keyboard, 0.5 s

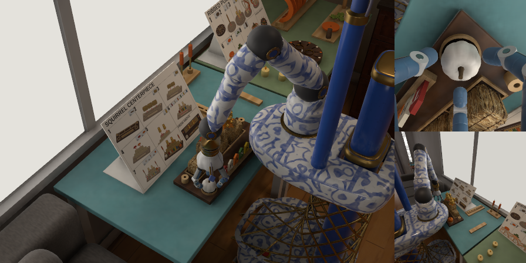R 34 1252 1048, 0 100 0, -89 0 45, 56, tips 0 -36 146, 31 18 147, -31 18 146. Base. Camera 1320, 0 70 72, 100 1 0

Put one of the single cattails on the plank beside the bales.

> d1 r85 w15 x16 thumb 0 7 0 index -7 -3 0 middle 7 -3 0
